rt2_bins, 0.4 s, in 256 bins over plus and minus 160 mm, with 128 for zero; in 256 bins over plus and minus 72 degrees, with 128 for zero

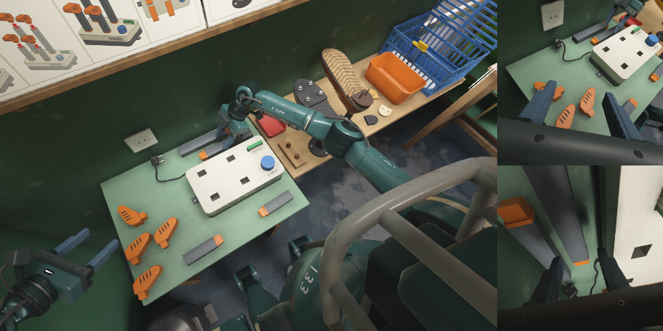R 600 22 69, -5 50 -86, -100 -8 1, 46. L 382 405 244, 55 -56 -61, -71 -70 0, 64. Base. Camera 169 149 797, 37 -21 -90, -45 -89 2

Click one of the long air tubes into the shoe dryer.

0 130 130 116 128 128 128 148 128 128 128 128 128 128 107 128 128 128
